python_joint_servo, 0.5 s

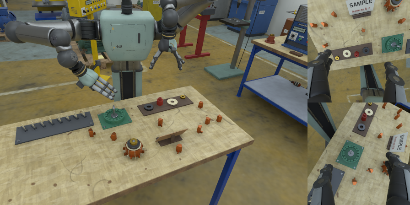R joints 104 56 -93 113 -73 37 111, 439 -155 231, -22 49 -84, 73 65 19, 126, tips 0 -76 145, 23 74 147, 0 74 147, -23 103 129. L joints 151 39 -117 132 -70 43 -91, 373 173 326, 0 0 -100, 0 -100 0, 126, tips 0 76 145, 23 -74 147, 0 -74 147, -23 -100 131. Torso joints 748. Base. Camera 1311 -75 771, -80 17 -57, 17 98 5
right.servo_j([1.811, 0.975, -1.631, 1.979, -1.271, 0.639, 1.936])
right.gripper.move(0.126)
right.move_thumb(0.000, -0.076, 0.145)
right.move_index(0.023, 0.074, 0.147)
right.move_middle(0.000, 0.074, 0.147)
right.move_ring(-0.023, 0.103, 0.129)
left.servo_j([2.631, 0.686, -2.047, 2.303, -1.220, 0.747, -1.586])
left.gripper.move(0.126)
left.move_thumb(0.000, 0.076, 0.145)
left.move_index(0.023, -0.074, 0.147)
left.move_middle(0.000, -0.074, 0.147)
left.move_ring(-0.023, -0.100, 0.131)
torso.move(0.748)
base.move(0.000, 0.000, 0.000)

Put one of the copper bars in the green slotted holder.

right.servo_j([2.071, 0.820, -1.915, 1.944, -1.261, 0.591, 2.096])
right.move_thumb(0.000, -0.075, 0.145)
left.servo_j([2.628, 0.688, -2.048, 2.305, -1.218, 0.743, -1.585])
left.move_ring(-0.023, -0.103, 0.128)
torso.move(0.750)
